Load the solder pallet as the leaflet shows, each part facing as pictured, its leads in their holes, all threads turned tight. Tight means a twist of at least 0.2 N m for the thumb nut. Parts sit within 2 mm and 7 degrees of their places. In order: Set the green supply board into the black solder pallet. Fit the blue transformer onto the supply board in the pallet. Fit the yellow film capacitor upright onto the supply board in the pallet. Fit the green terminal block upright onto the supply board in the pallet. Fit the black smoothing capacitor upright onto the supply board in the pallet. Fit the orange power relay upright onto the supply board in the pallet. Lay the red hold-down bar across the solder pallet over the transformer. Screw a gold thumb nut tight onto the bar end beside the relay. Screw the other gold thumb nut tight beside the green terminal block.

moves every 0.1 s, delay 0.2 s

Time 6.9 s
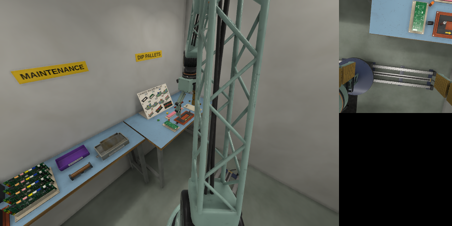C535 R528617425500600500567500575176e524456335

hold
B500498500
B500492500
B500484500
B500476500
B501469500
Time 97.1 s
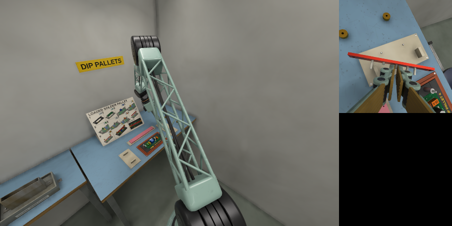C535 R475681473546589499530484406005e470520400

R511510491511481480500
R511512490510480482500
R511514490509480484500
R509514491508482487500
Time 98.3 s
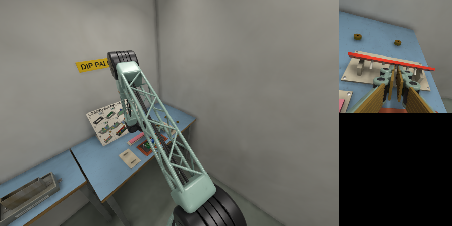C535 R484692466568552552567485427005e444534395

hold
hold
R500500500500500500510
hold
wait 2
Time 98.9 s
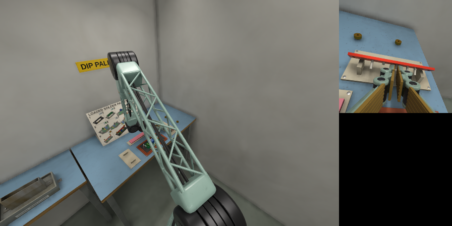C535 R484692466568552552567485428005e444535396

hold
hold
R497500498
R492501493
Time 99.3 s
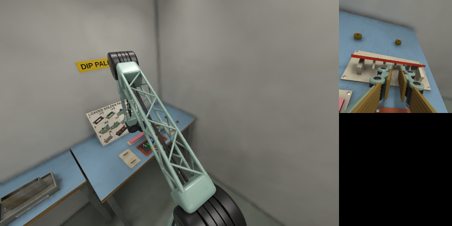C535 R484692466568552552567485428016e444535396

R488500490
R488496490
R492494494
R497496497
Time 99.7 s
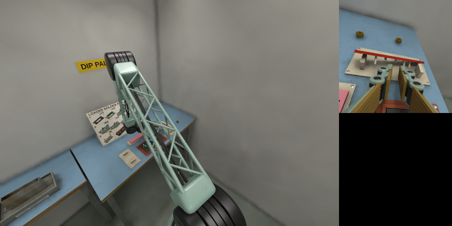C535 R480692463567552553568485428016e441535394

hold
hold
hold
R500489501500500501518
R500479502499502505500
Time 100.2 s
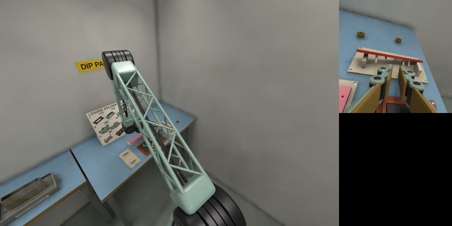C535 R479691462568552553568485428016e439533392

R503478506496507516500
R506485511493512526500
R507489513492515528500
R504492512492515527500
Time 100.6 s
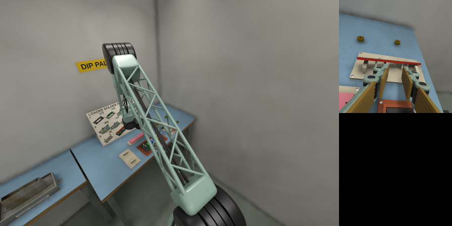C535 R479685463564559549566490425034e446523390

R503495511492514524500
R504496510492513522500
R503498510492513520500
R504499510491513517500
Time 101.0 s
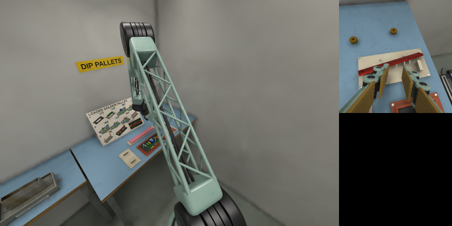C535 R481681468547583529549503413034e467508390

R504500509491512516500
R503501508491513516500
R504501508490514516500
R503501509488515516500
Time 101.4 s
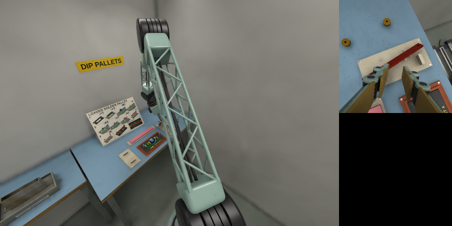C535 R483680472529595512531502405034e482506394

R504503511485518517500
R505503513481522519500
R505505515477524520500
R505506514476522519500
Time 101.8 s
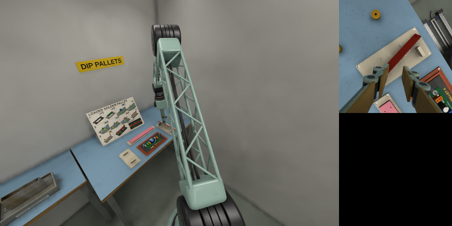C535 R485680476508599491508490401034e495512402

R505506512476520517500
R504507511477518514500
R504507510479516512500
R503506507483512509500
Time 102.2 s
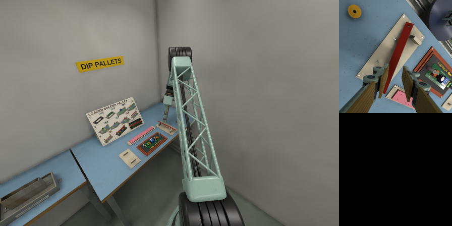C535 R487681482477590462483458411034e512536419

R503504504487508507500
R500503501492505504500
hold
hold
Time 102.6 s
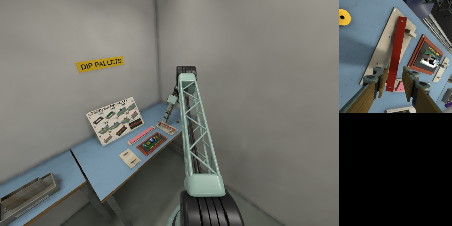C535 R488683485460575447475435428034e522559428

R500501500
hold
hold
R498508497501501500500
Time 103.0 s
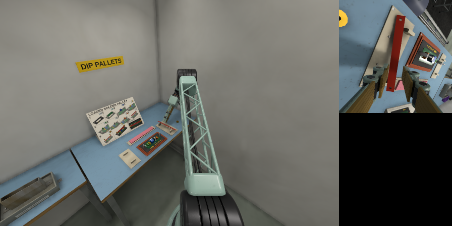C535 R488683485457572446475433430034e523562429

R496515494501502500500
R495515492501502500500
R495510493
R497505496
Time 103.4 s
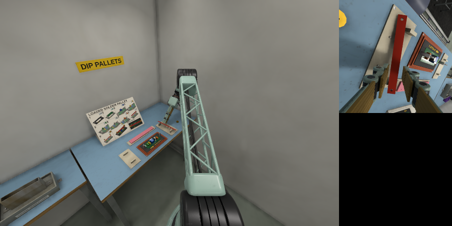C535 R488687484457573447474433430034e523562429

R499502499
hold
hold
R500500500500500500483
